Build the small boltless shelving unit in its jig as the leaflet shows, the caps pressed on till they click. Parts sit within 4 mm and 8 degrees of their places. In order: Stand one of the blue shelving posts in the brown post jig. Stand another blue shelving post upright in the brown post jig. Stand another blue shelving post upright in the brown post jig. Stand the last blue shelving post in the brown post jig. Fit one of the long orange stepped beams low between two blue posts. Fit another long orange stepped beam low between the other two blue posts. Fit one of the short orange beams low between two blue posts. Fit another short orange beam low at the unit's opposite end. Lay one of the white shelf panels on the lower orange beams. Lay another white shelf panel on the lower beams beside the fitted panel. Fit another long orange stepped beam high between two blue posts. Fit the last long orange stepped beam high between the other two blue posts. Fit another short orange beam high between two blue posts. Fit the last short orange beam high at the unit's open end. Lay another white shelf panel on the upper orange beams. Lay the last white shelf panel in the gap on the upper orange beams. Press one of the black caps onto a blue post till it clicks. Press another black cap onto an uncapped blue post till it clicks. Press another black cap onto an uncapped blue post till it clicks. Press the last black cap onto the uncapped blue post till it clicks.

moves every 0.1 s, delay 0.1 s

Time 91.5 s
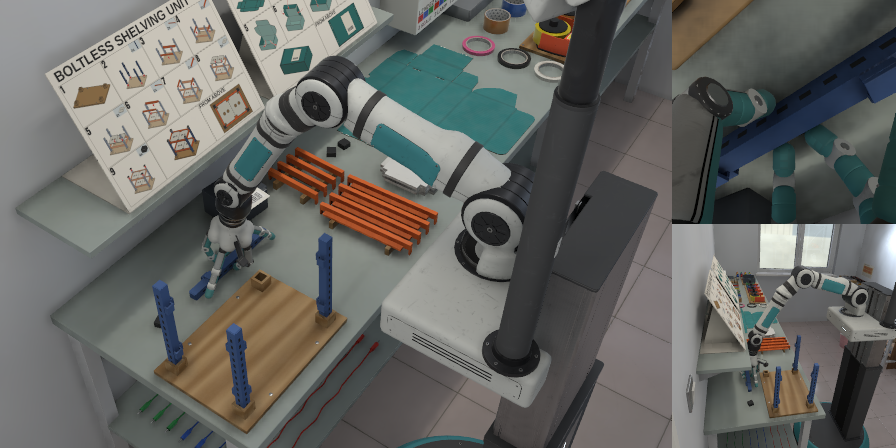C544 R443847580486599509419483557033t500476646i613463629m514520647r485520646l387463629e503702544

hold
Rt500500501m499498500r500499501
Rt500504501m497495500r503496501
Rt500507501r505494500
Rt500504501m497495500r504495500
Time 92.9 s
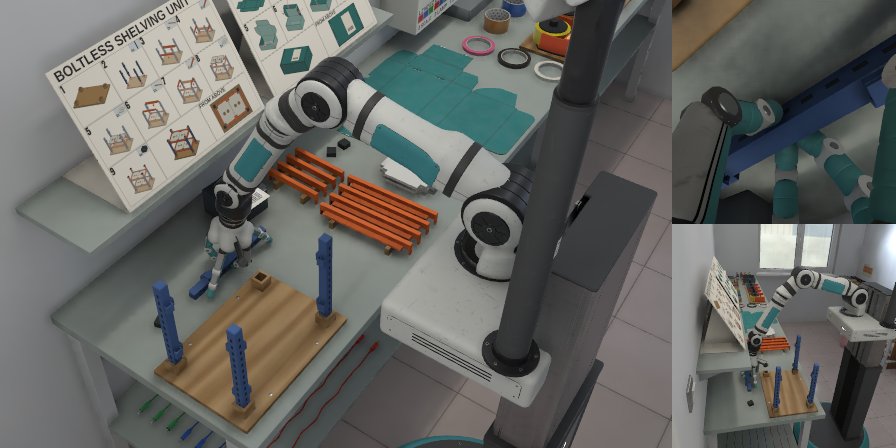C544 R443847580486599509419483557016t500485645i603466637m508514645r492514645l395466636e503702544

R501492501i497501502l506502504
R501490501r509479486l505502504
R501488500m491479486l506502504
R501487500i498500501l504501503
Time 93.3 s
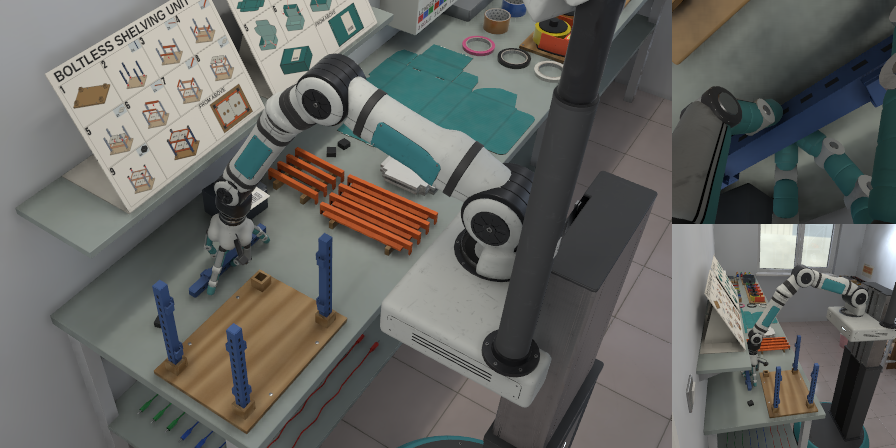C544 R443845580486599510419483557016t500484645i600468640m508514645r492514645l401468640e504700543

R501491500i498501501l500499500
R502496500
Ri497501502m492478486r508479487l497499498
Ri496501502
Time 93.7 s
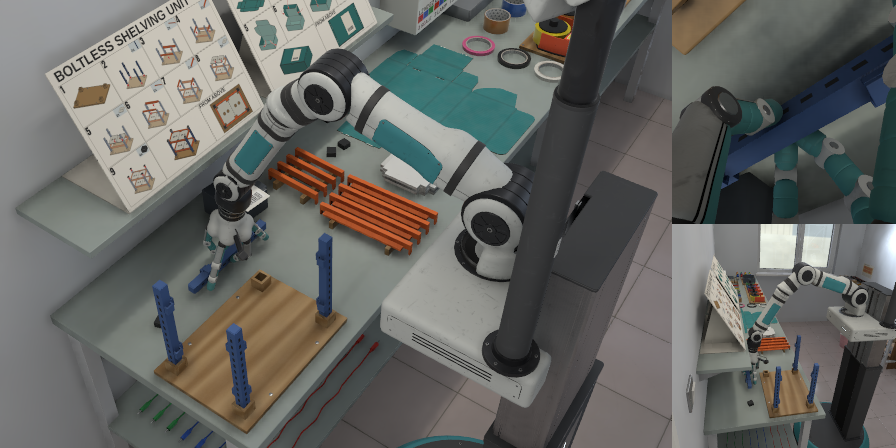C544 R443842580486599510419483557016t500484645i597469641m508514645r492514645l403468642e504698543

R502498500500501500500
R510496501499508500500
R520492502498516499500i498501501m493478486
R530489503497524499500i497501501r507478487
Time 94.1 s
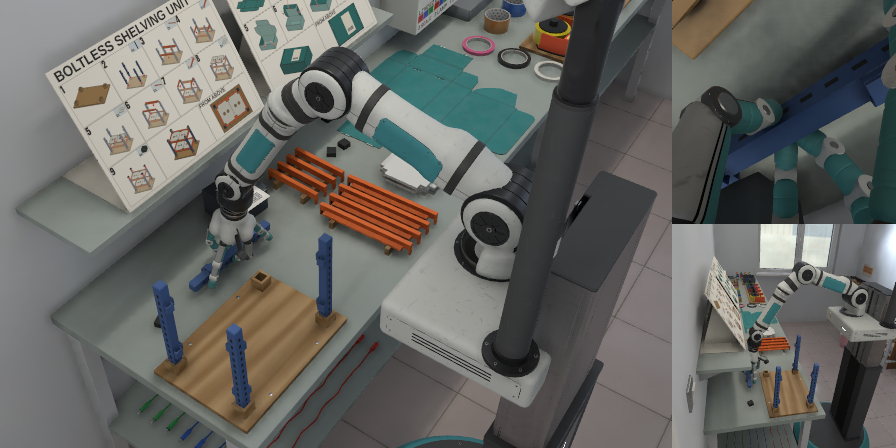C544 R446841581487599510424484563016t500484645i593470643m508514645r492514645l402468641e505697543

R536487503497529499500
R539487502497532499500
R540487500497532499500i498501501m493478486r506478486
R540489499498532498500
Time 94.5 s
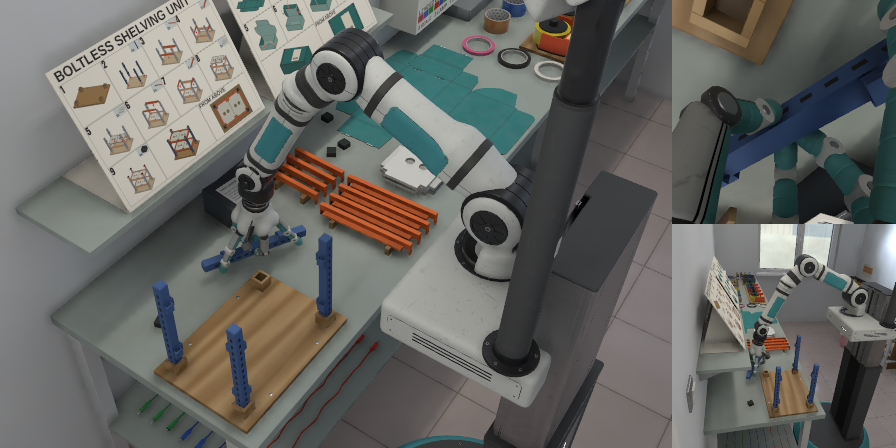C544 R463836581493599510463489592016t500484645i590471645m509514645r492514645l402468641e512687545

R539492499499531498500
R535501499499529498500
R530510500499524498500m494478486
R518519500500514499500
